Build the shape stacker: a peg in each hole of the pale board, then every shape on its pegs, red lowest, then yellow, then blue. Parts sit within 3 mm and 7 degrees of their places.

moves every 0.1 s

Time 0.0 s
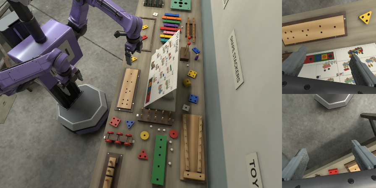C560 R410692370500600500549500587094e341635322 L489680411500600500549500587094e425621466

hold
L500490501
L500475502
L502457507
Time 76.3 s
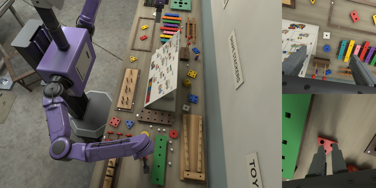C560 R501727289500600500407500463017e418684286 L526662478500600500514500599094e443621488

R500500500
hold
Re500494500 Le500501500
Re500485500
Re499479501
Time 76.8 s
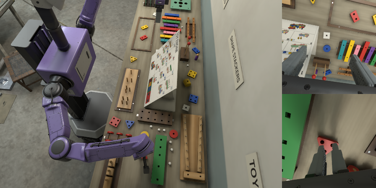C560 R501727289500600500407500463017e418682286 L526662478500600500514500599094e443621488

Re498479501
Re499479502
Re500477503
R500500501e501474505
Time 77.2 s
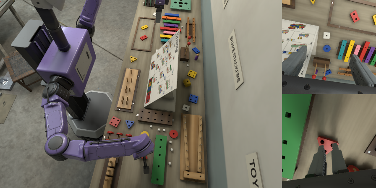C560 R501727289500600500407500463017e417674287 L526662478500600500514500599094e444622488

Re501474506
Re502472508
Re502473509
Re504470512
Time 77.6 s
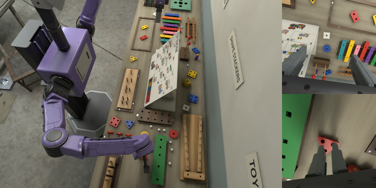C560 R501727289500600500407500462017e418663290 L526662478500600500514500599094e444622488

Re505469515
Re507467518
Re509468521
Re511469524
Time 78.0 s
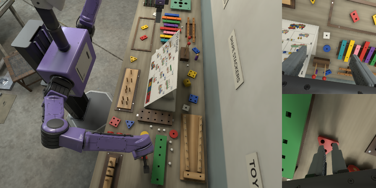C560 R501727289500600500407500462017e420652296 L526662478500600500514500599094e444622488

Re513471527
Re515472529
Re516475531
Re518478533
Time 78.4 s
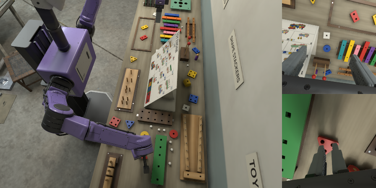C560 R501727289500600500407500463017e425641306 L526662478500600500514500599094e444622488

Re518482534
Re514488526
R500500499
hold
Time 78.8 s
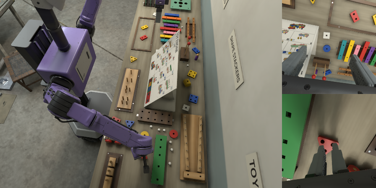C560 R501727289500600500407500463017e430636316 L526662478500600500514500599094e444622488

hold
hold
hold
R499501502500500500540
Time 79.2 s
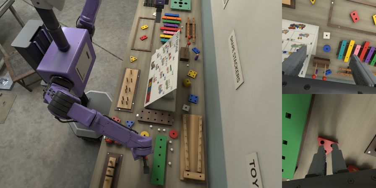C560 R501727288500600500407500463017e430636316 L526662478500600500514500599094e444622488

R499503502500500501540
R499506501500500501525
R500508501
R500512501500499500500
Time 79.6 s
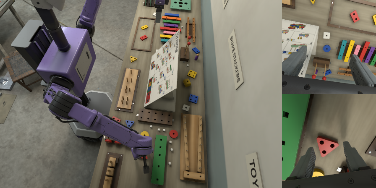C560 R501729289500600500407500463062e431637316 L526662478500600500514500599094e444622488

R500516501
R500516500
R500512499
R500507499
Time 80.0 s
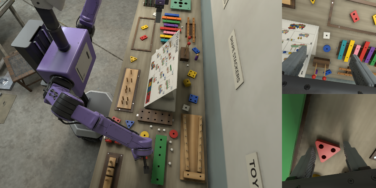C560 R501734289499600500408499462062e432639315 L526662478500600500514500599094e444622488

hold
hold
hold
R499500500500500500475
hold
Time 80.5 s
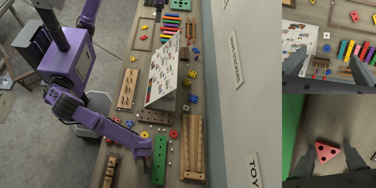C560 R501735289500600500408500462054e433639315 L526662478500600500514500599094e444622488

hold
hold
hold
hold
R500482503500497500500
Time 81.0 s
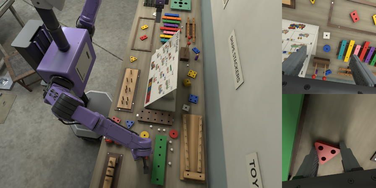C560 R501735289499600500408500462047e432639315 L526662478500600500514500599094e444622488

R501464508500493500500
R502450523500490500500
R501450538500489500500
R500458553500490500500
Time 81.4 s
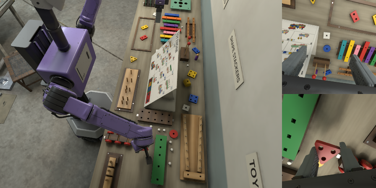C560 R501718298500600500413500451047e427632319 L526662478500600500514500599094e444622488

R499468562500492501500
R497479568501494501500
R494487570501494501500e492482531
R489492571501494500500
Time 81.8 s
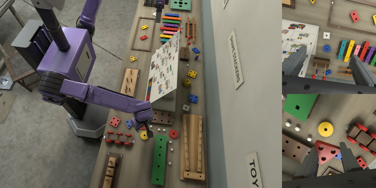C560 R500710323500600500418500443047e423624329 L526662478500600500514500599094e444622488

R484495570500493500500
R479497570501493500500
R475499568501492501500
R473500568501493501500
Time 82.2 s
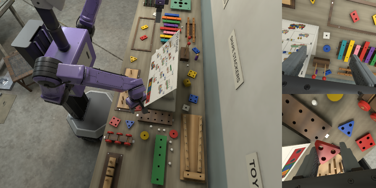C560 R492709349500600500423500436047e417619339 L526662478500600500514500599094e444622488

R473500568501493501500
R473500568501493501500e486492527
R473502566501493501500e491495521
R475508561501492501500e500499506
